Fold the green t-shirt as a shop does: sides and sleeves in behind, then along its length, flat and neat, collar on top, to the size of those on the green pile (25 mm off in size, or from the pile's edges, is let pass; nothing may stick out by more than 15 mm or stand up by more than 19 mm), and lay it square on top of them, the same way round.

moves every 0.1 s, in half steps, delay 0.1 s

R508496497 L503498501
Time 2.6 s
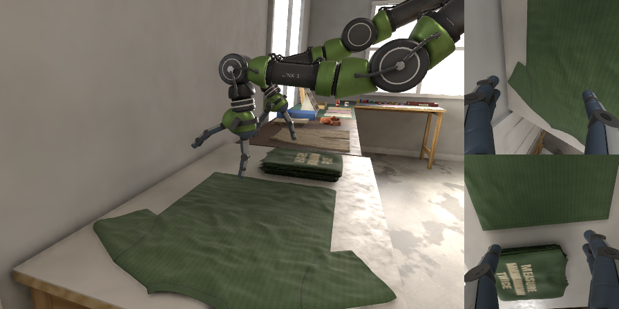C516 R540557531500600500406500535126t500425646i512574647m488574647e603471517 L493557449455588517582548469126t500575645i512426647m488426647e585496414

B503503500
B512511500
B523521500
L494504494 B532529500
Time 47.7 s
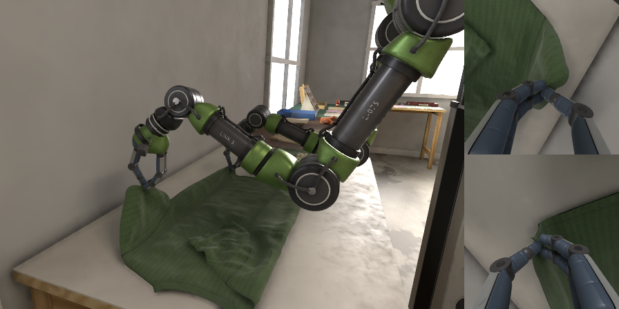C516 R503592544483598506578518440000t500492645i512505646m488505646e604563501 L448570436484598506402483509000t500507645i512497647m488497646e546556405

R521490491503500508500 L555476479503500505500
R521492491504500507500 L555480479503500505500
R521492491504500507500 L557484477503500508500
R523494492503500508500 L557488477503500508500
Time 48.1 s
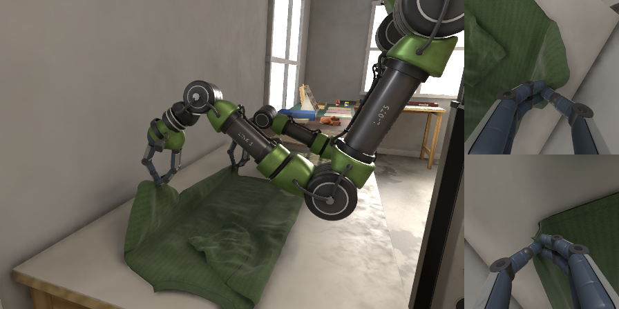C516 R506591543478597508577522440000t500492645i512505646m488505646e609564499 L457566433480598508403479509000t500507645i512497647m488497646e554559402

R523496492503500508500 L557494477502500506500
R523498492503500508500 L557498477502500506500
R521498491503500508500 L558502479502500506500
R521502491502500506500 L557506477503500508500
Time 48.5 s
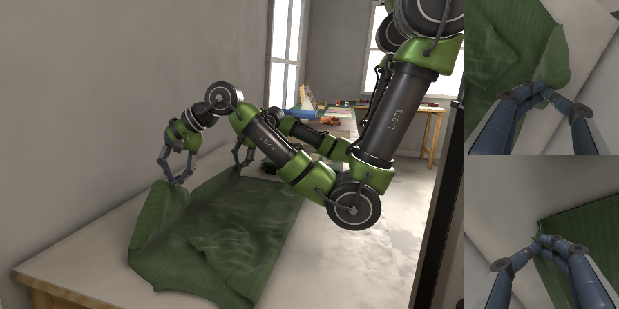C516 R510590541474596510576527440000t500492645i512505646m488505646e615565497 L467565429476597509404475508000t500507645i512497647m488497646e564563398

R522502493503500508500 L555510479
R522504493503500508500 L555514479503500505500
R522504493503500508500 L554518480504500507500
R521504491503500508500 L554522480503500508500
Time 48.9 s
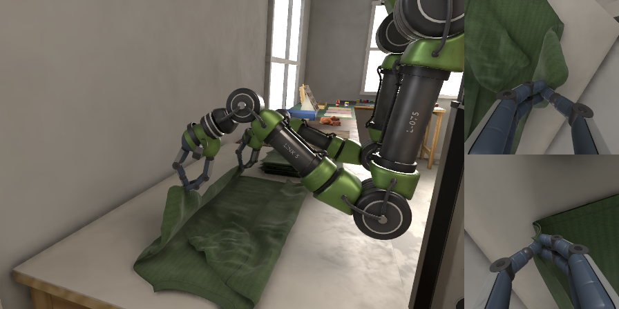C516 R513591540469595511574531441000t500492645i512505646m488504646e621565495 L477567425472595511405471508000t500507645i512497647m488497646e576565393

R521506491504500507500 L552526481503500508500
R519508492504500507500 L549528480502500506500
R517508494503500508500 L549532480502500506500
R517510494503500508500 L547536481502500506500
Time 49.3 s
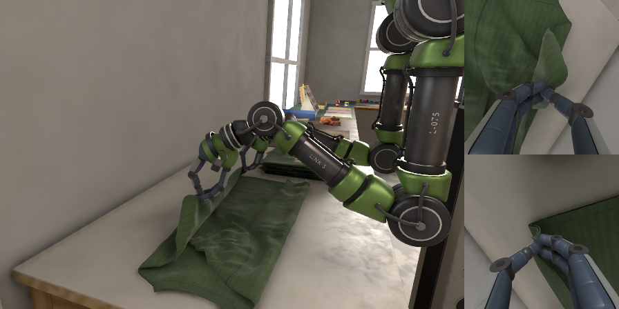C516 R516592539465593513573535442000t500492645i512505646m488504646e627565492 L485572422468594512406467507000t500507645i512497647m488497646e591565388

R517510494503500508500 L544540483503500508500
R517512494503500508500 L542540484503500508500
R516512495503500508500 L540542484503500508500
R516512495503500508500 L536544486504500507500
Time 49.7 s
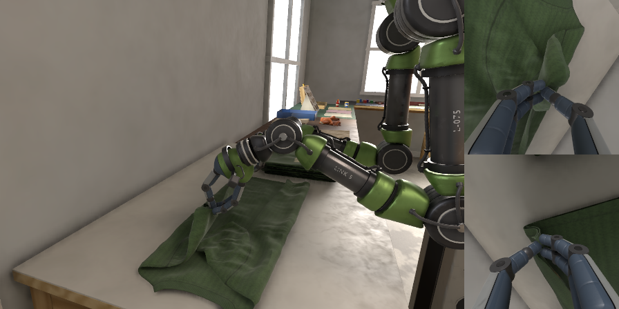C516 R519594538461591514571540442000t500492645i512505646m488504646e633565490 L493579419463592513408462507000t500507645i512497647m488497646e605563383

R514512496503500508500 L532546487503500505500
R512512497 L528544489502500506500
R509512496503500505500 L525540491502500506500
R509512496503500505500 L522538493502500506500
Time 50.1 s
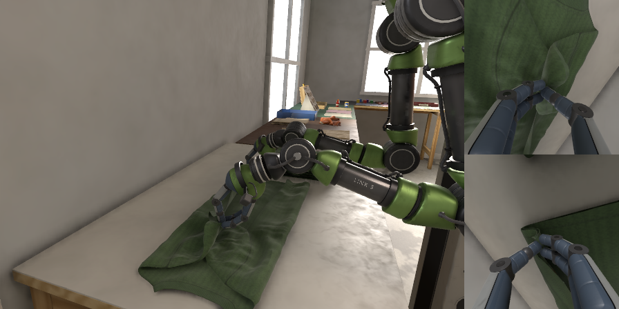C516 R521596537457589516570543443000t500492645i512505646m488504646e637564489 L498587417460590515409459506000t500507645i512497647m488497646e616559379

R507510496502500506500 L517534494503500505500
R506508498 L516530495
R506506498500500504500 L511524495502500503500
R504506500502500503500 L508522497
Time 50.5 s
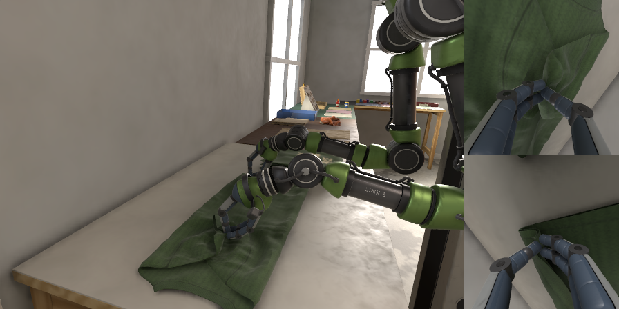C516 R522598537455588517568546443000t500492645i512505646m488504646e640564488 L501593416458589516410456506000t500507645i512497647m488497646e621557377

R503504498502500503500 L505518497499500503500
R502504499 L503514498
hold
hold
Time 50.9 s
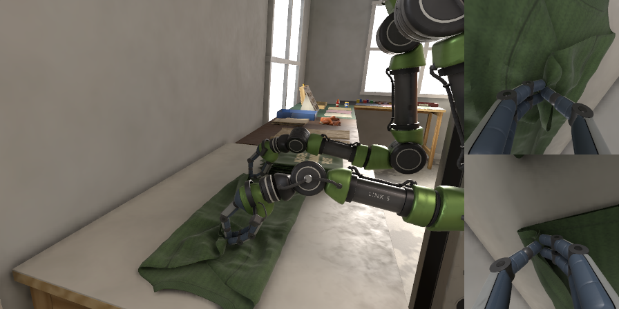C516 R522599536453587517567548444000t500492645i512505646m488504646e641563487 L502596415456589516411455506000t500507645i512497647m488497646e623556377

L502500499
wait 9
L498500501
R504500500 L495500503
R506500498 L492500503
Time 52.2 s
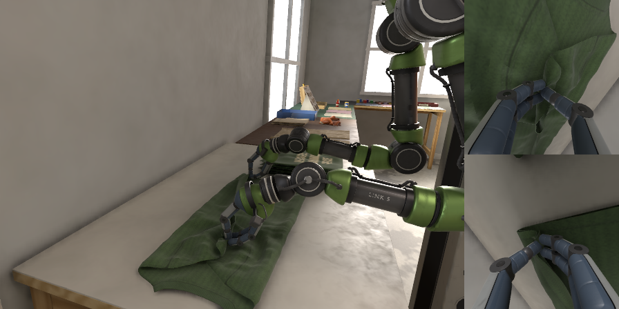C516 R522599536453587517567548444000t500492645i512505646m488504646e641563487 L502596416456589516411455506000t500507645i512497647m488497646e623556377

R506498498 L491498504
R506498498 L489498505501500502500
R506498498 L489498505
R506500498 L491500504
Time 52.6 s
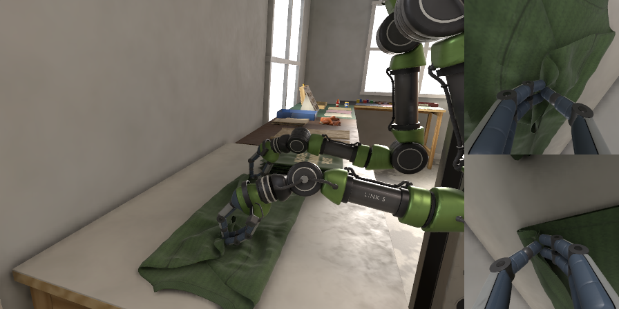C516 R523599536453587517567548444000t500492645i512505646m488504646e642563487 L500596416456588516411455506000t500507645i512497647m488497646e622557377

L492500503
R503500498
hold
L500498500
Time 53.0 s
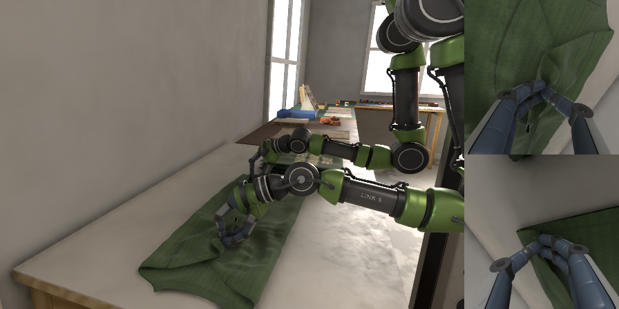C516 R524599536453587517567548444000t500492645i512505646m488504646e642563487 L498596417456588517411455505000t500507645i512497647m488497646e620557378

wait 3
R502498499t500530480i500478487m500480488 L502500499499500498500t500473482i500522487m500522487
R504498500499500498500t500512492i500495495m500496496 Lt500491493i500504495m500504495
R506496498497500495500t500489499i500515500m500515501 L504498500500500496500t500513500i500483500m500483500
R506496498497500492500t500480500i500521500m500522501 L506496498498500494500t500522501i500476500m500476500
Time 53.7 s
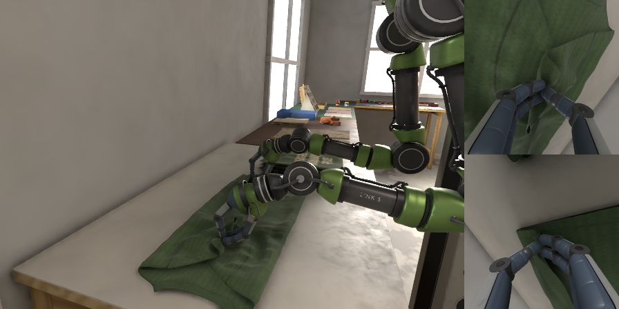C516 R524599536454587517568547443000t500492644i512506645m488505645e643563487 L498596417457589516411455506000t500507643i512496646m488496645e620558378

R506496498496500491500t500477502i500523502m500523502 L508496497497500492500t500525503i500474501m500473501
R505496497496500491500t500487501i500514501m500513501 L508496497497500492500t500514502i500485501m500485501
R508496497496500491500i500505500m500505500 L508496497497500492500t500504500i500495500m500494500
R508496497496500491500m500500499 L508496497497500492500
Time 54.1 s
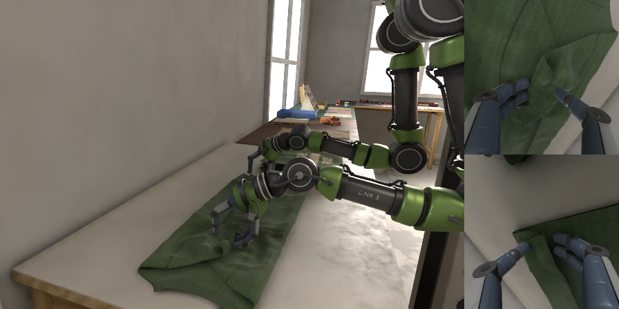C516 R525599535459590515570542442038t500472645i512527647m488527647e641563487 L500596416461591515409459506041t500530646i512472647m488472646e619558378

R508496497496500491500t500501500i500499500m500499500 L508498497497500492500m500501500
R506496498497500492500 L508498497497500492500
R505496497497500492500 L505496497497500492500
R507496496496500491500 L507496496497500492500
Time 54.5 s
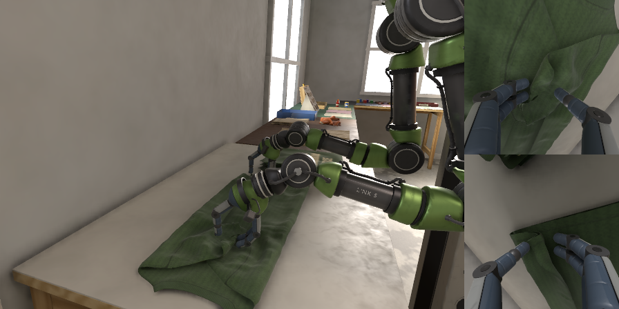C516 R526598535464592513572537442037t500472645i512527646m488527647e640564488 L501596416465593513407464507039t500529645i512472646m488472646e618558379

R508496497496500491500 L508496497496500493500
R508496497496500491500 L508496497496500493500
R506496498497500492500 L506498498498500494500
R504498500498500494500 L503498498498500494500
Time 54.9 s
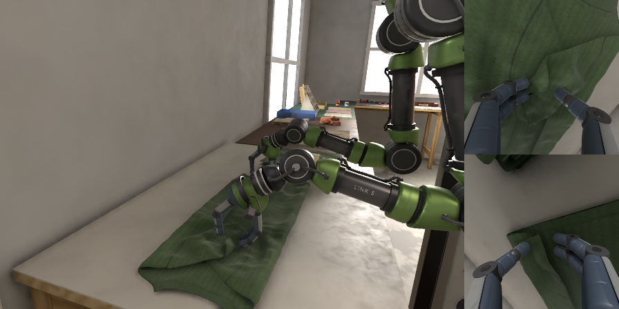C516 R528598535469594511574531441037t500473645i512527646m488526647e638564488 L502595415469594511405468508039t500529645i512472646m488472646e617559379

R502498499
L502498499
hold
hold
hold
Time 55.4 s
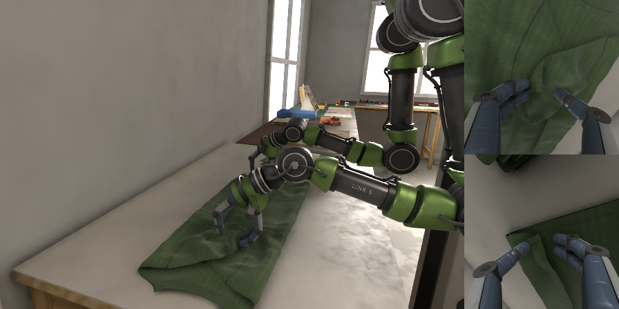C516 R528598534471595511575529441037t500473645i512527646m488526647e637564489 L502595415471595511405471508039t500529645i512472646m488472646e616559379

hold
R498498501499500498500 L502500499499500498500
R495496503498500494500 L502500499497500495500
R492494505495500489500 L501500497496500491500
R487492506495500484500 L502498496496500486500
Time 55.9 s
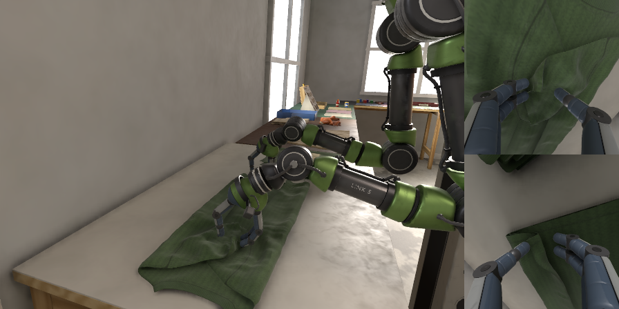C516 R527597535473596510575527440037t500473645i512527646m488526647e636564489 L503595415473596510404472508039t500529645i512472646m488472646e615559380

R485492507494500483500 L504498495495500484500
R487494506494500483500 L504498495495500484500
R489496505494500483500 L506498494494500483500
R492496503492500481500 L507500496494500483500
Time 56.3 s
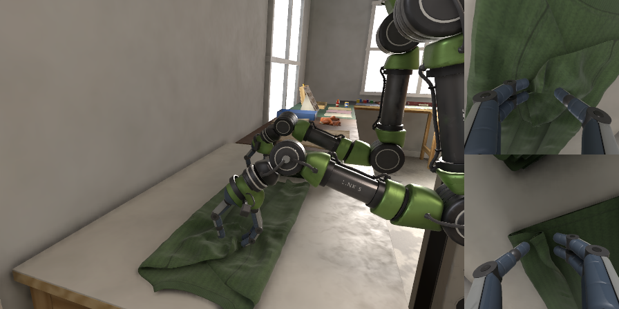C516 R525597536483598506578517440037t500473645i512527646m488526647e628565492 L503595414482598507402482509039t500529645i512472646m488472646e611561381

R496498500494500483500 L507498496494500483500
R498500501494500487500 L508500495494500483500
R502506499495500489500 L510498493495500484500
R504508500496500491500 L511500495495500484500
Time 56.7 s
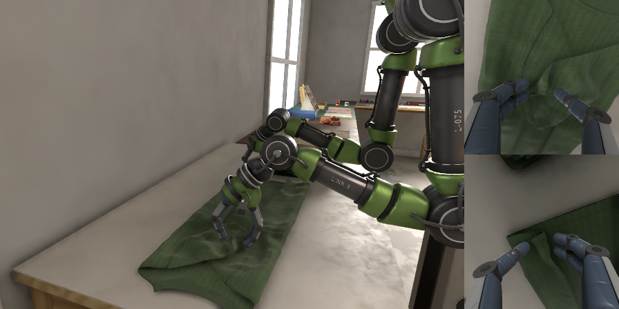C516 R524597536493600502579507439037t500473645i512527646m488526647e620565495 L504595413493600503401493509039t500529645i512472646m488472646e606563383

R506510498496500491500 L511500495493500485500
R506512498497500492500 L513500494493502485500
R508510497498500494500 L515500493494502487500
R511506495500500496500 L516500492497500488500
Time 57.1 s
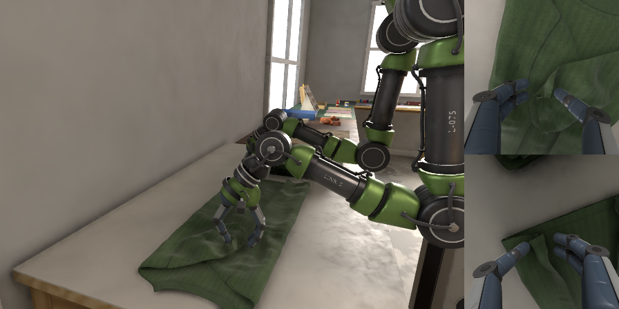C516 R525599536499600500579501439037t500473645i512527646m488526647e618565496 L506595412502600499401502510039t500529645i512472646m488472646e602563385

R517502494 L518500491496500491500
R521500491 L521500489496500491500
R525500491 L523500488497500492500
R528500489 L524500489497500492500
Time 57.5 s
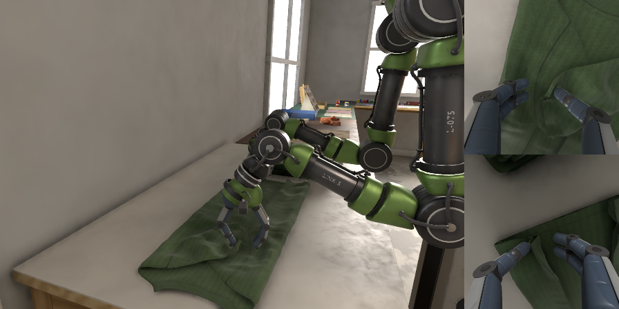C516 R528599535500600500579500439037t500473645i512527646m488526647e620565495 L510596411508600497401509510039t500529645i512472646m488472646e601564385

R531500489 L524500489497500492500
R530498488 L524500489
R530500488 L526500488498500497500
R530498488 L528498489
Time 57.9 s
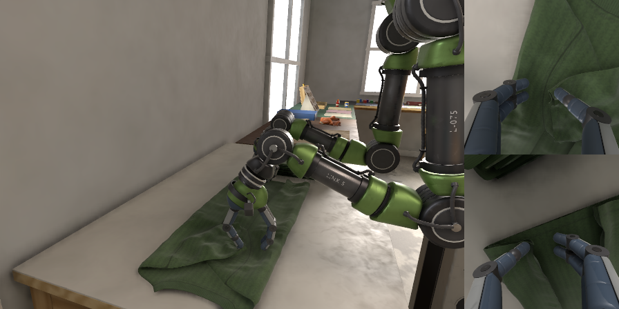C516 R533600533500600500579500439037t500473645i512527646m488526647e625565493 L514596409512599496401513510039t500529645i512472646m488472646e603563385

R531498489 L528498489499500498500
R531498489 L527498490
R528498489 L525498491
R525496491 L523498492
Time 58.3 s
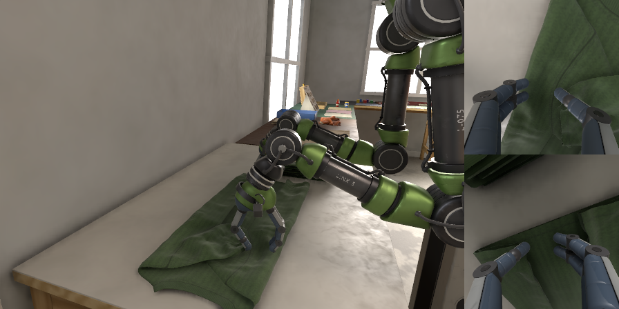C516 R538600531500600500579500439037t500473645i512527646m488526647e630565491 L519596407513599495401514510039t500529645i512472646m488472646e607562383

R521492491 L520494494
R517488494 L517490496
R516478495 L513482499
R514470496 L512474500
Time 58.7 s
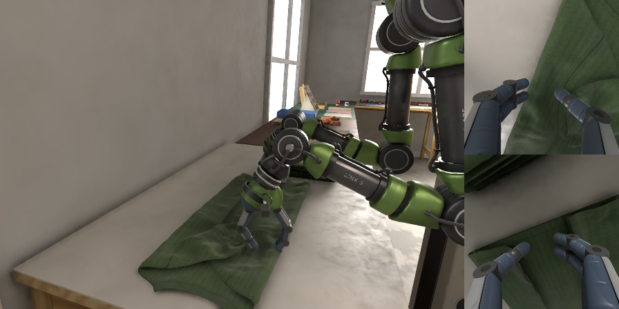C516 R541598530500600500579500439037t500473645i512527646m488526647e633565490 L522594406513599495401513510039t500529645i512472646m488472646e611561382

R511464495 L513468501
R508462497 L511466502
R505466497 L508470505
R503472498 L505476504
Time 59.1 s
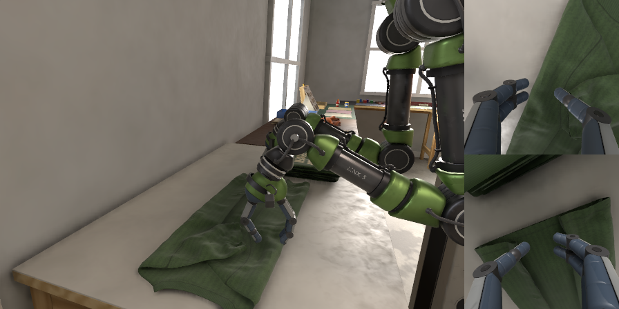C516 R543592529500600500579500439037t500473645i512527646m488526647e634565490 L524589406513599495401513510039t500529645i512472646m488472646e611561382

L502486503
L501492502
hold
L502498499
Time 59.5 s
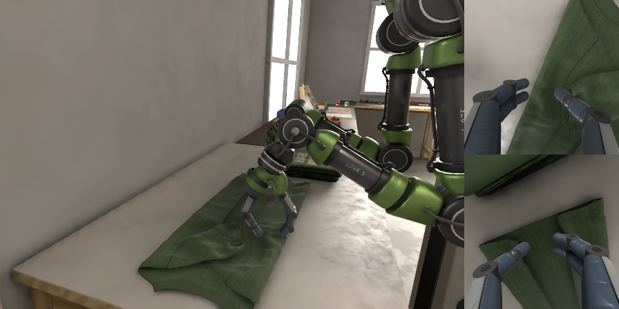C516 R543589529500600500579500439037t500473645i512527646m488526647e633565490 L524587407513599495401514510039t500529645i512472646m488472646e609561382

R503498501
hold
R502492499 L502492499
R502480499e498482501 L502480499e500482500
R500464500e498464501 L502466499e500464500
R500450500e498450501 L502452499e500450500
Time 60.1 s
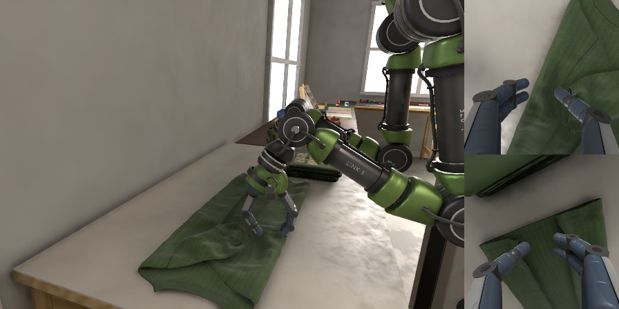C516 R543588529500600500579500439037t500473645i512527646m488526647e632564490 L524585407513599495401514510039t500529645i512472646m488472646e609561382

R502440499e496448500 L502440499e497450502
R502438499e496450500 L503438501e496450500
R502442499e498450501 L501442502e497450499
R502448499e500450500 L502448499e500450500
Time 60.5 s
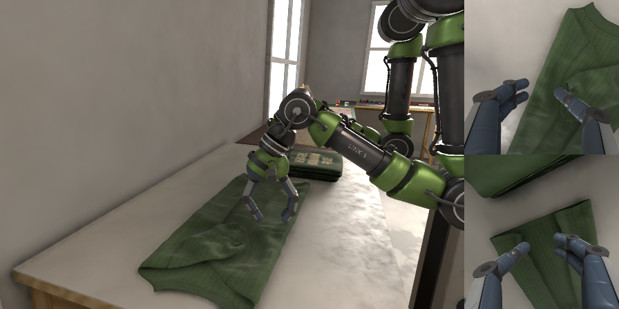C516 R543578529500600500579500439037t500473645i512527646m488526647e632555491 L524576407513599495401513510039t500529645i512472646m488472646e609552382

R503450501e500450500 L502450499e500450500
R503450501e500450500 L502450499e500450500
R503450501e500450500 L502450499e500450500
R502450499e500450500 L502450499e500450500
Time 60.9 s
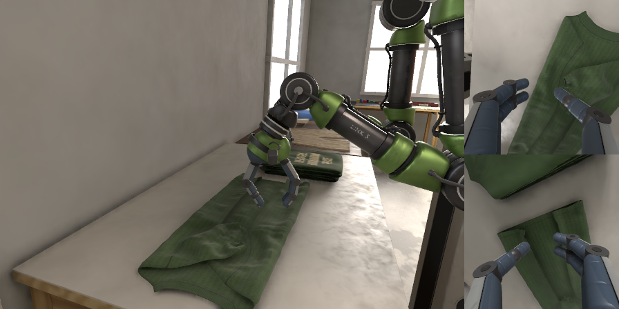C516 R543569529500600500579500439037t500473645i512527646m488526647e632547491 L524566407513599495401514510039t500529645i512472646m488472646e608543382

R502450499e500450500 L502450499e500450500
R502450499e500450500 L502450499e500450500
R502450499e500450500 L502450499e502450499
R502450499e500450500 L503452501e502450499
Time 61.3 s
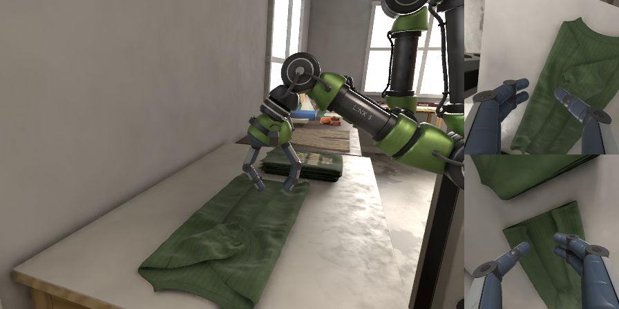C516 R543560529500600500579500439037t500473645i512527646m488526647e632538491 L524558407513599495401514510039t500529645i512472646m488472646e608535382

R502456499e502450499 L503458501e503448498
R502468499e506454498 L502468499e506454498
L502482499
hold
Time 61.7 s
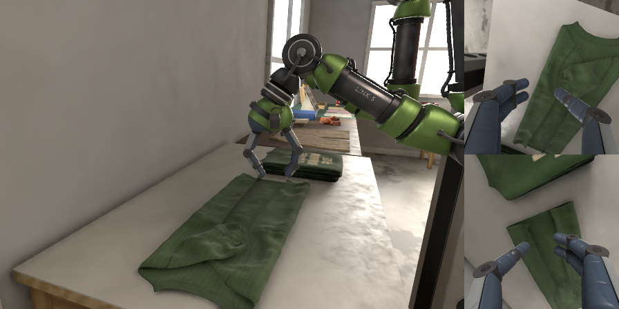C516 R543552529500600500579500439037t500473645i512527646m488526647e632529491 L524550407513599495401514510039t500529645i512472646m488472646e609526382

hold
hold
hold
B500496500
B500486500
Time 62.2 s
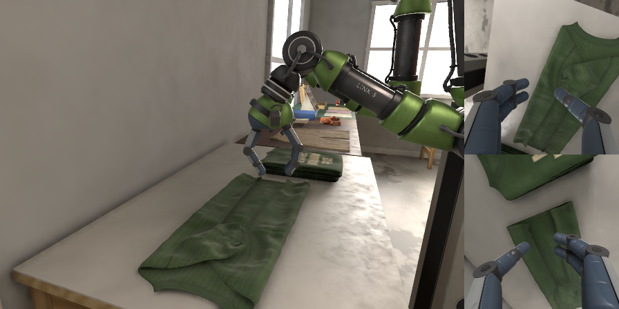C516 R543552529500600500579500439037t500473645i512527646m488526647e633527490 L524549407513599495401514510039t500529645i512472646m488472646e609524382

B500472500
R505500508 B500458500
B500449500
B500444499
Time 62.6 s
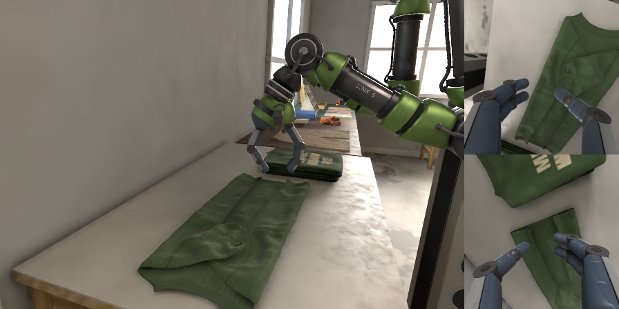C516 R546551538500600501579500439037t500473645i512527646m488526647e636527500 L527550416513599496401514510039t500529645i512472646m488472646e613524392

B500445499
B500451500
R499496491500500500500 B500462500
B500475500
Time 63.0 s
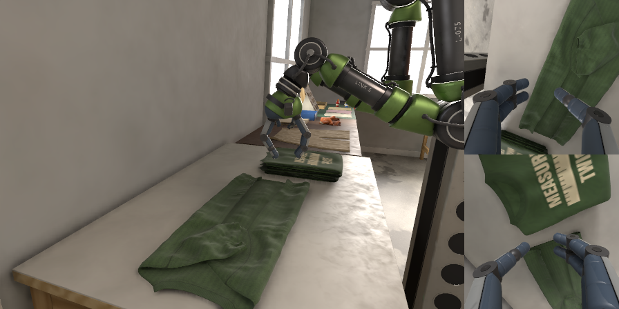C516 R556552562500600500579500439037t500473645i512527646m488526647e645527523 L536549441513599494401513510039t500529645i512472646m488472646e621524414

B500489500
hold
hold
hold
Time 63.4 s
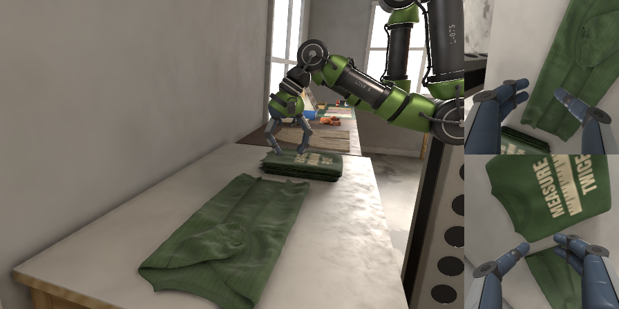C516 R558552568500600500579500439037t500473645i512527646m488526647e647527529 L538549446513599495401514510039t500529645i512472646m488472646e624524421

hold
hold
hold
hold
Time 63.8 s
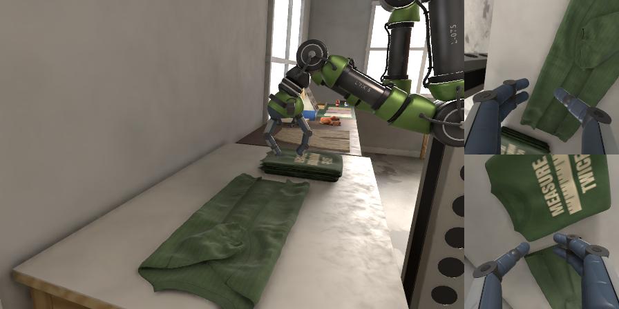C516 R558552567500600500579500439037t500473645i512527646m488526647e647527529 L538549445513599495401514510039t500529645i512472646m488472646e624524420

R501498497
hold
hold
hold
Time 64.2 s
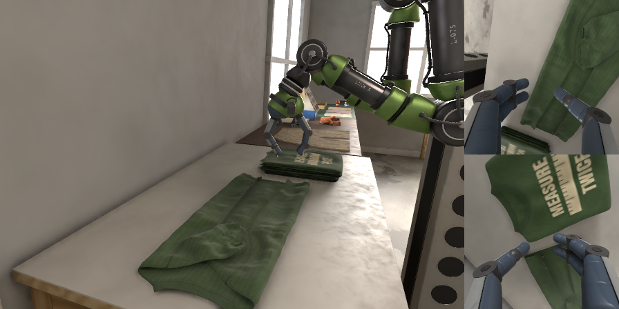C516 R558552567500600500579500439037t500473645i512527646m488526647e647527529 L538549446513599495401514510039t500529645i512472646m488472646e624524420

R497502492493508504500t500496500i500503500m500504500 L500502512506492498500t500502500i500498500m500498500
R491504482487516509500 L497508525515482497500
R482506469475528514500i500503500 L489514543526468495500m500498500
R474508457466538517500 L484516556533458493500
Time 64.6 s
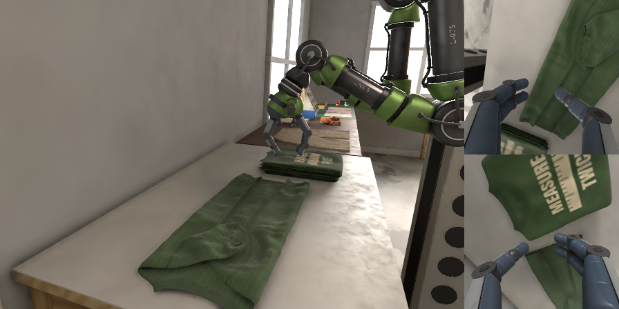C516 R557552566498600496576499436041t500470645i512528646m488529647e647527529 L538550448514599499401514506042t500530645i512471646m488471646e623524420

R466506448455548522500 L475516571541444490500
R459504443447558525500 L468516583547436488500
R454498447444564527500 L459512588551428486500
R451494451443566525500 L452508588552426485500
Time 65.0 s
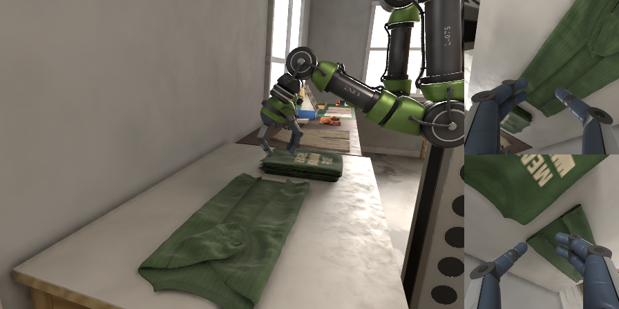C516 R551553557482595474557489419044t500469645i512530647m488530647e647527529 L534553460515595527404521479043t500531645i512470646m488470646e619526422

R449490459441568524500 L446502583553424482500
R449486466442568521500 L442498576552426481500
R453484476443568518500 L436496567551426479500
R456484483443568518500 L429494560549426480500
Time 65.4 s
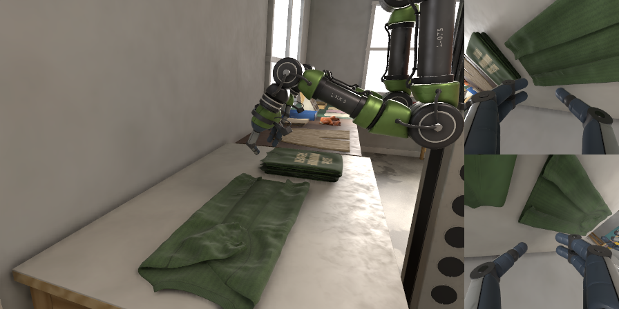C516 R541552549454578457524464410044t500469645i512530647m488530647e648527528 L524554476504580560425542449043t500531645i512470646m488470646e613527424

R460486493443568515500 L427494550547424477500
R462486501444568513500 L426494543544424476500
R465486508445568512500 L425496535543426474500
R468490513444568510500 L422498527543426474500
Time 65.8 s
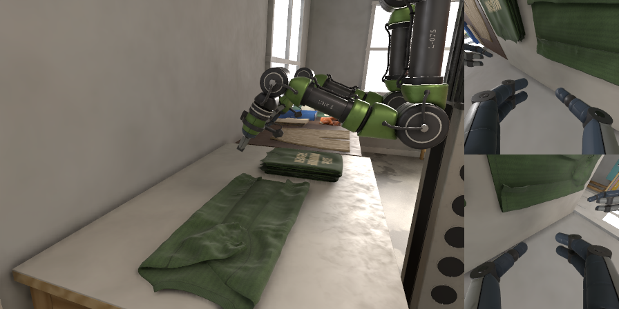C516 R532549547430557457493435424044t500469645i512530647m488530647e649527528 L510552486482560578459567438043t500531645i512470646m488470646e607528426

R474496519446566509500 L423500517542428473500
R479500523447566506500 L423504510541428471500
R487504528447566503500 L426508503538428471500
R491508530448566500500 L430512498537428469500
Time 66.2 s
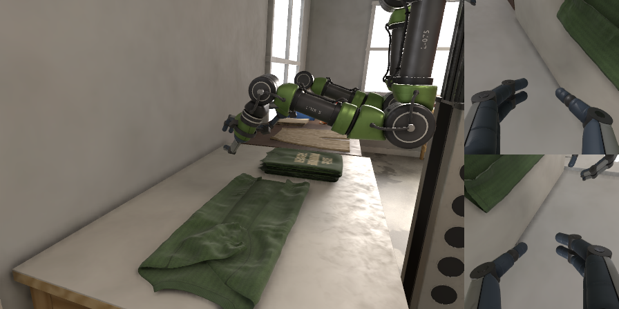C516 R527547550413541474472414458044t500469645i512530647m488530647e650527528 L496552490455545577498586449043t500531645i512470646m488470646e601528428

R496514531448566500500 L435516492537430469500
R501518531450564499500 L439520490536432467500
R507524526450562497500 L446526490533434467500
R511528521451560494500 L452528493530436466500
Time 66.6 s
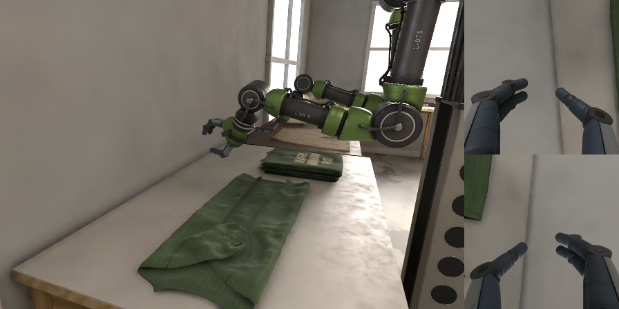C516 R525550556407537499463407501044t500469645i512530646m488530647e651527528 L483555489433540562532592476043t500531645i512470646m488470646e595528430

R514534515452560493500 L464532500529438464500
R516536506452558493500 L474536507529440464500
R519540497453554490500 L485538521528444463500
R523544488454550487500 L495540529525448462500
